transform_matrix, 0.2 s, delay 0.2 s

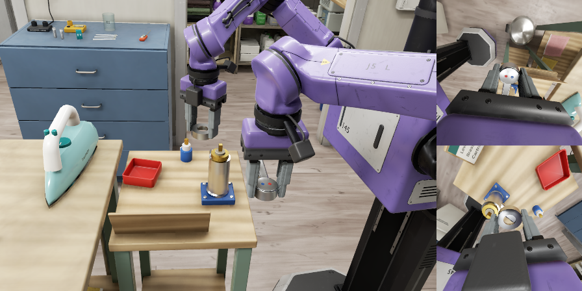R 488 -95 184, -1 1 -100, 72 -69 -1, 51. L 430 192 230, 0 0 -100, 99 -13 0, 41. Base. Camera 631 648 623, -20 -82 -54, -98 21 5
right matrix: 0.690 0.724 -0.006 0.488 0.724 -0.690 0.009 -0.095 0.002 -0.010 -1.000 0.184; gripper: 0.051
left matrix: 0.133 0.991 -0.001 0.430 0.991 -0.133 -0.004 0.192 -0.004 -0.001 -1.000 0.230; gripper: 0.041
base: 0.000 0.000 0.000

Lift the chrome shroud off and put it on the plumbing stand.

right matrix: 0.963 0.268 -0.001 0.527 0.268 -0.963 -0.002 -0.134 -0.001 0.001 -1.000 0.089; gripper: 0.041
left matrix: 0.132 0.991 -0.001 0.430 0.991 -0.132 -0.005 0.191 -0.005 0.000 -1.000 0.230; gripper: 0.031
